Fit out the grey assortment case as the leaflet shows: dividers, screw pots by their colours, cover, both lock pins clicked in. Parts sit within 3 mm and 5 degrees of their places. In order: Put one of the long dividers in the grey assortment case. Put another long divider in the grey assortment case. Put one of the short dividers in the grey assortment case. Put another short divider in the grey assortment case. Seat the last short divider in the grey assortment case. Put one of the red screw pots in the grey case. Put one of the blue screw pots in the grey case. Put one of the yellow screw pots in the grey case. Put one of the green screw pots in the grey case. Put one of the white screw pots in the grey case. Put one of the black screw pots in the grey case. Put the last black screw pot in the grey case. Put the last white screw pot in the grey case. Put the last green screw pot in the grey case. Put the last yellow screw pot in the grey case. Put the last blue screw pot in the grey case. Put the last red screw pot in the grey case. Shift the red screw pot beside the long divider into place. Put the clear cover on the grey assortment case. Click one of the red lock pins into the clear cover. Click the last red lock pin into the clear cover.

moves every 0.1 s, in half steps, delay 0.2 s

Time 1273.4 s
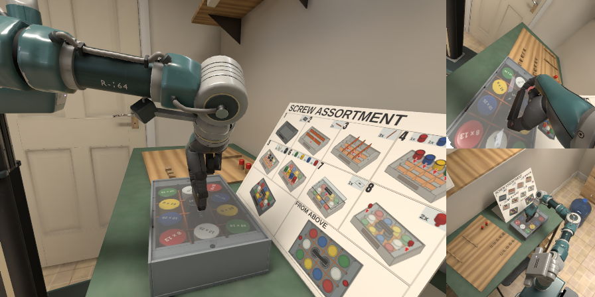C514 R489547350503600502472499596051t515502625i515591626m506544563r490542556l478541551e418487317

R498510501
hold
hold
R496506502
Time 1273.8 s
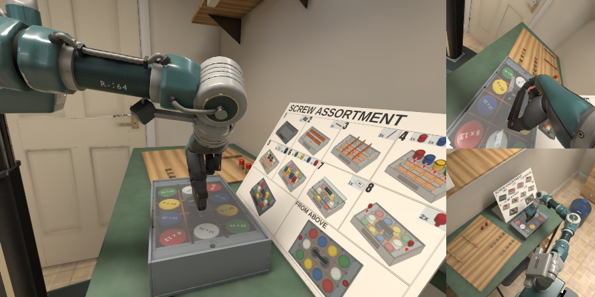C514 R489547350503600502472499596051t515502625i515591626m506544563r490542556l478541551e418487318

R496504502
R497504499
hold
R498504501
R500504500
R499504503
R497504504
R495504503
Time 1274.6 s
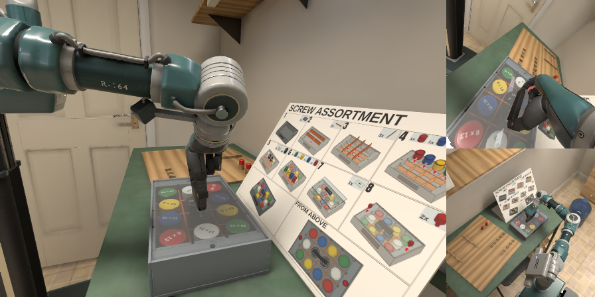C514 R489547350503600502472499596051t515502625i515591626m506544563r490542556l478541551e419488318

R492504502500502500500
R494504501
R495504498
R497504499
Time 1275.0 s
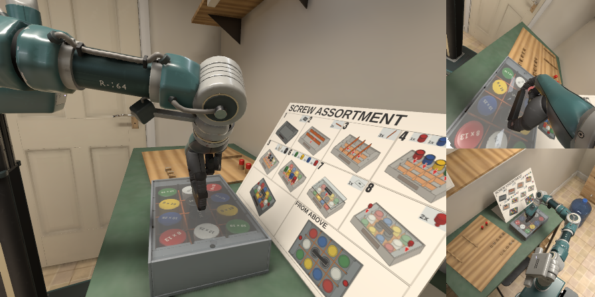C514 R489547350503600502473499596051t514502625i515591626m506544563r490542556l478541551e418487317

R498504501
R499508503500498500500t503518500m500501499r500501499l500501500
hold
R496510502
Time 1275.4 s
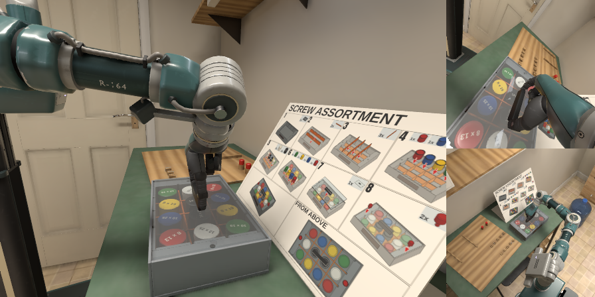C514 R489547350503600502472499596051t515502625i515591626m506545563r490542556l478541551e418487317

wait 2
R497494499
R497482499
R497482499
hold
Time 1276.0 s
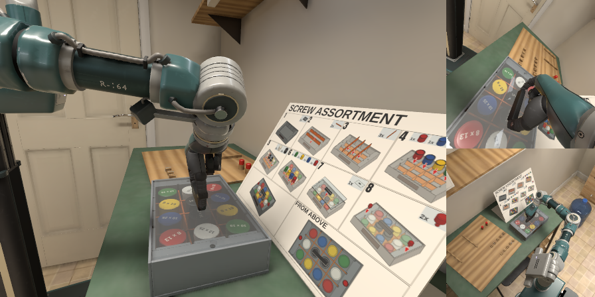C514 R489547350503600502472499596052t516501625i515591626m506545562r490543556l478542551e418487317

Rt500519500
hold
hold
R496500502499498503500e507502505
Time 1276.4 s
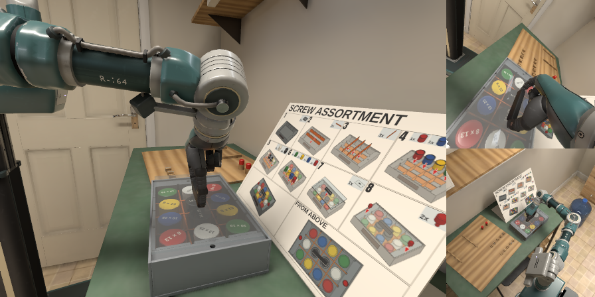C514 R489545350503600502472499596052t516501625i515591626m506545562r490543556l478542551e418487317

R497500504497496504500e516504510
R499502503499496503500
R496504502
R496506500
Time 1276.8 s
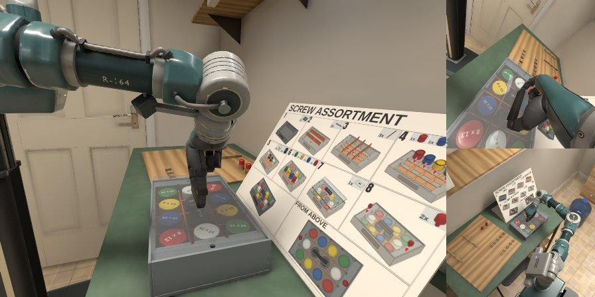C514 R489545350501600501470499595052t516501625i515591626m506545562r490543556l478542551e419487318

R496504502
R496504502
R496504502t499519500
R496506502
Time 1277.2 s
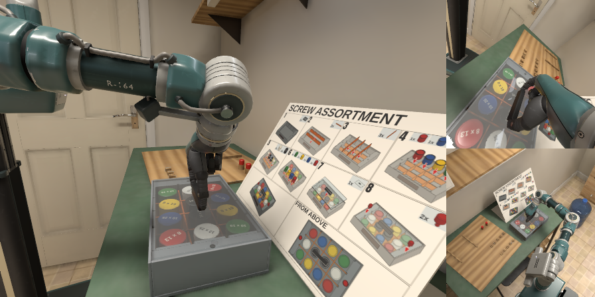C514 R489547350501600502470499595052t516501625i515591626m506545562r490543556l478542551e419487318

R498506501
hold
hold
R499502503
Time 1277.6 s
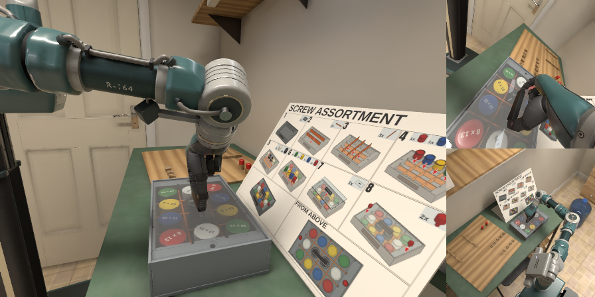C514 R489548350501600501470499595052t516502624i515591626m506545562r490543556l478542551e420487318

R499498503
R498498501500498500500
hold
R500498500502498499500
hold
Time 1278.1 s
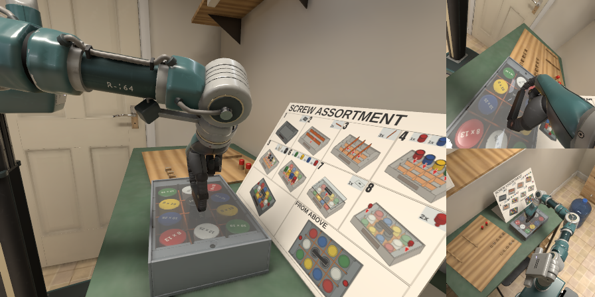C514 R489547350501600501470500595052t516502625i515591626m506545562r490543556l478542551e420487319

R499500503
R498500505500502500500t497518500
R496500505
R493500504
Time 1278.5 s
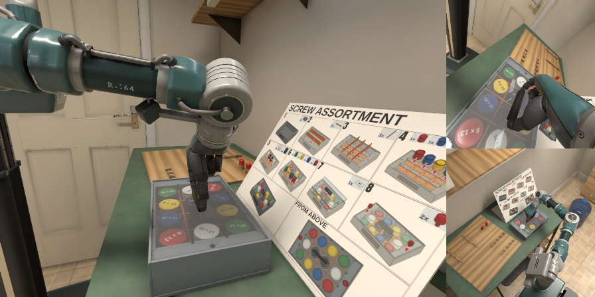C514 R489548350501600501469499595052t517502625i515591626m506545562r490543556l478542551e420488319

R494500501
R497500499
hold
R498500501
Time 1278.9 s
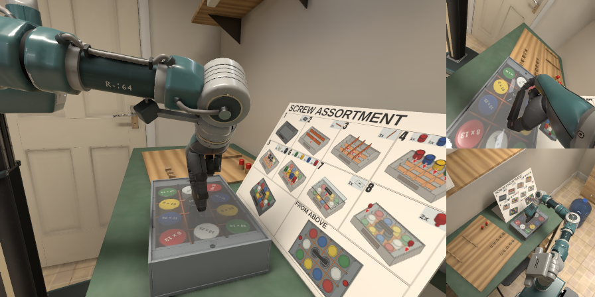C514 R489548350501600501470500595052t515502624i515591626m506545562r490543556l478542551e419487318

R499502503
R499504503
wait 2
R497490504
R497478504
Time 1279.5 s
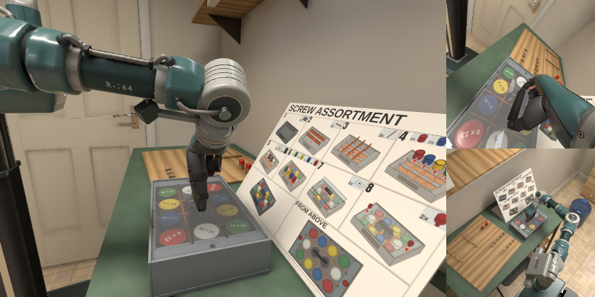C514 R489548350501600501470500596052t515502624i515591626m506545562r490543556l478542551e419487318

R497478504
hold
R495492503
hold
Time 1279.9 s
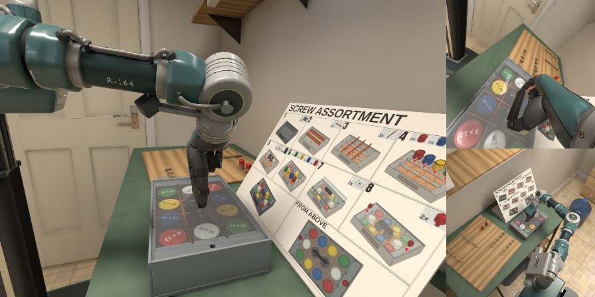C514 R489545351501600501470499595052t515502625i515591626m506545562r490543556l478542551e419487318

R496496502
R496500500
R494502501502502499500
R494502501502504499500
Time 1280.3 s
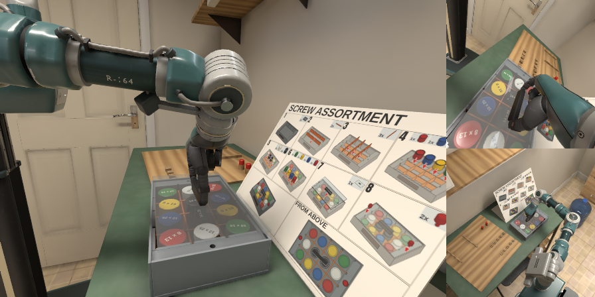C514 R489545351501600501470499595052t513502624i515591626m506545562r490543556l478542551e419487318

R496502502
R496504502t502518500
R496506502
R496506502
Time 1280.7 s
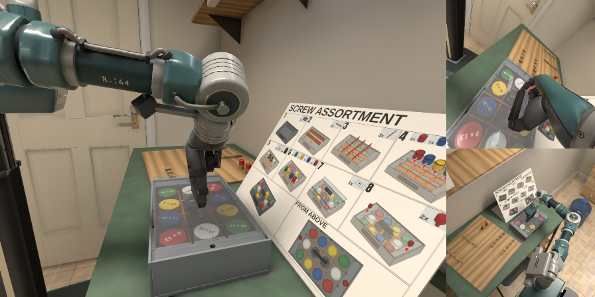C514 R489546351501600502472498596052t513502624i515591626m506545562r490543556l478542551e418486318

R496506502
R496504502
R496504502
hold
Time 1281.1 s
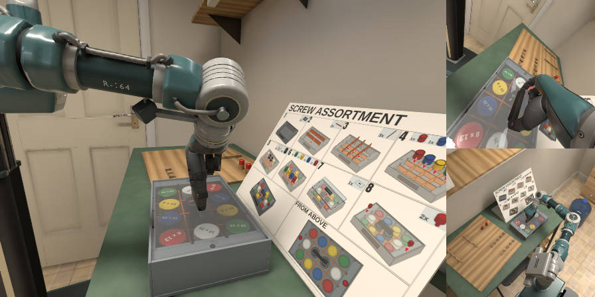C514 R489547351501600502472498596052t514502624i515591626m506545562r490543556l478542551e419487318

hold
R498500501
R498498501
R497498499
R497498499498498501500
hold
R498498501
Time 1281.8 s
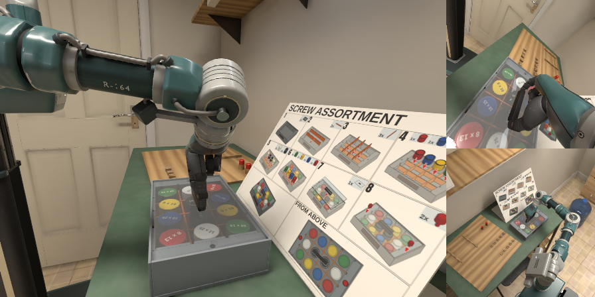C514 R489547351501600502472499596052t514502624i515591626m506545562r490543556l478542551e419487318

R499498503
R498498505499502498500
R494498505
R492498502500502500500
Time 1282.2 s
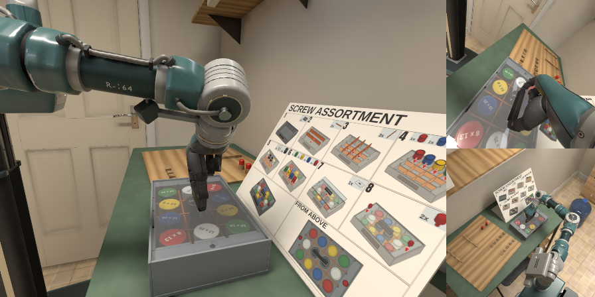C514 R489547351501600501471499596052t515502624i515591626m506545562r490543556l478542551e419487318

R493498499
R496498497
R497498499
R499498503
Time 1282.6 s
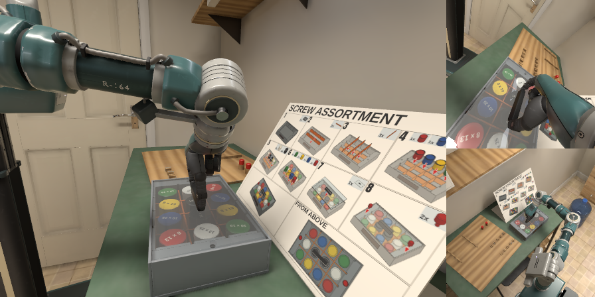C514 R488548351501600501472499596052t514502624i515591626m506545562r490543556l478542551e418487318

hold
R497500504t502518500
R496500502
hold
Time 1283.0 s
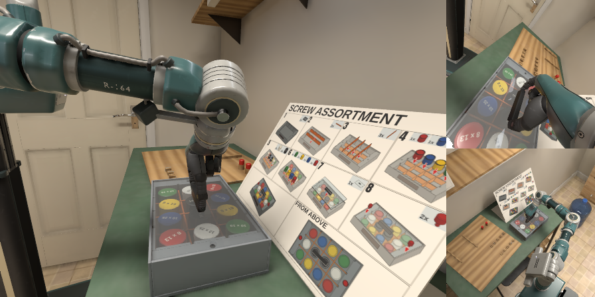C514 R489548351501600501472499596052t514502624i515591626m506545562r490543556l478542551e419487318

hold
R498500501t501509501i500491501
Rt499500500i500500501
Rt500499500i500501500
Rt500498500i500501500
Rt500498500i500502500
Rt500497500i500502500
Rt500495500i500505500m500499504r500500503l501498502
R496498500m500498507r500499503l500499503
Rm500499508r500498507l501498505
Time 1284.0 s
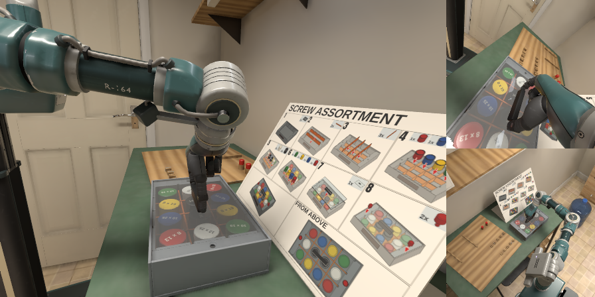C514 R489548351501600501472499596058t515497624i515595626m506545562r490543556l478542551e419487318

Rm500499507r500499504l500499503
R496488502m500500505
R496468502r500500502l501499503
R496454502
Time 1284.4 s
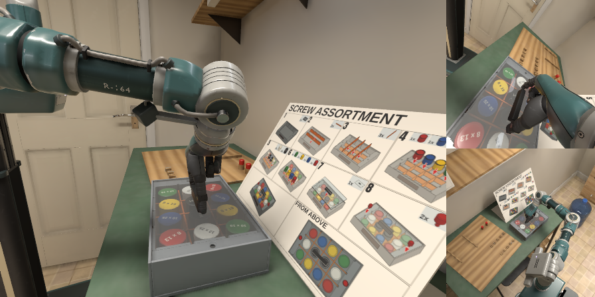C514 R489548351501600501472499596062t515494624i515599626m506543572r490541562l478540556e419487318

R496450502m500500501r500500502
R498462501r500500502l500500502
R498480501r500500502
hold
